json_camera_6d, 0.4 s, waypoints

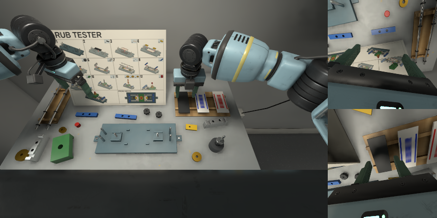R 92 -63 585, 1 56 83, 100 0 -1, 58. L -326 -72 517, 0 56 83, -92 -33 22, 110. Base. Head 0 56. Camera 515, 0 -56 -83
{"right": {"position": [0.092, -0.063, 0.585], "rotation": [0.003, -0.829, 0.559, 1.000, -0.002, -0.009], "gripper": 0.058}, "left": {"position": [-0.326, -0.072, 0.517], "rotation": [-0.393, 0.761, -0.516, -0.920, -0.325, 0.220], "gripper": 0.110}, "base": [0.000, 0.000, 0.000], "head": [0.001, 0.976]}

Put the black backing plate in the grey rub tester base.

{"right": {"position": [0.092, -0.063, 0.585], "rotation": [0.004, -0.830, 0.557, 1.000, -0.001, -0.009], "gripper": 0.058}, "left": {"position": [-0.327, -0.069, 0.523], "rotation": [-0.360, 0.773, -0.522, -0.933, -0.299, 0.200], "gripper": 0.110}, "base": [0.000, 0.000, 0.000], "head": [0.000, 0.975]}
